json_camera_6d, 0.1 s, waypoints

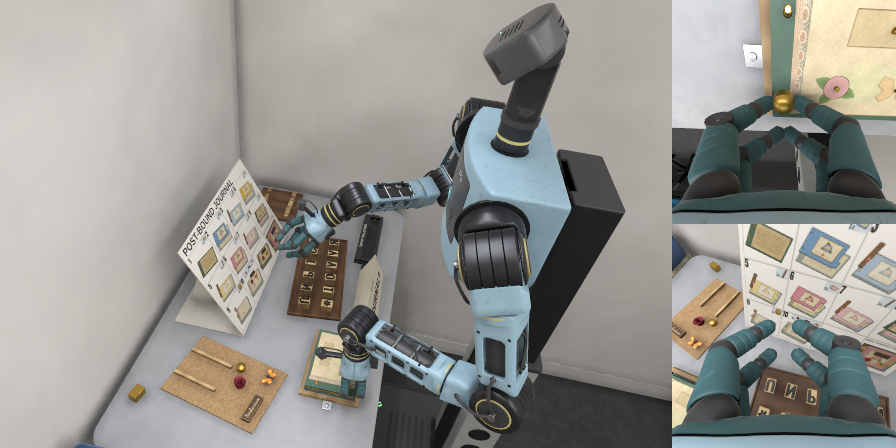R -130 56 1275, -81 52 28, -17 -65 74, 16, tips 19 -16 131, 19 16 131, -19 16 131, -19 -16 131. L 43 384 1162, -2 78 63, 16 -62 77, 17, tips 19 16 130, 19 -17 131, -19 -6 127, -19 6 127. Base. Camera 1083, 9 -76 -64
{"right": {"position": [-0.130, 0.056, 1.275], "rotation": [-0.567, -0.551, -0.613, -0.169, -0.650, 0.741], "gripper": 0.016, "thumb": [0.019, -0.016, 0.131], "index": [0.019, 0.016, 0.131], "middle": [-0.019, 0.016, 0.131], "ring": [-0.019, -0.016, 0.131]}, "left": {"position": [0.043, 0.384, 1.162], "rotation": [-0.987, -0.113, 0.115, 0.160, -0.619, 0.769], "gripper": 0.017, "thumb": [0.019, 0.016, 0.130], "index": [0.019, -0.017, 0.131], "middle": [-0.019, -0.006, 0.127], "ring": [-0.019, 0.006, 0.127]}, "base": [0.000, 0.000, 0.000]}

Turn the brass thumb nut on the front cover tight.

{"right": {"position": [-0.130, 0.056, 1.276], "rotation": [-0.570, -0.553, -0.608, -0.170, -0.645, 0.745], "gripper": 0.016, "thumb": [0.019, -0.016, 0.131], "index": [0.019, 0.017, 0.131], "middle": [-0.019, 0.016, 0.132], "ring": [-0.019, -0.016, 0.131]}, "left": {"position": [0.031, 0.393, 1.149], "rotation": [-0.369, -0.562, 0.740, 0.927, -0.170, 0.333], "gripper": 0.001, "thumb": [0.019, 0.005, 0.126], "index": [0.019, 0.000, 0.124], "middle": [-0.019, 0.001, 0.124], "ring": [-0.019, 0.000, 0.124]}, "base": [0.001, -0.001, 0.001]}
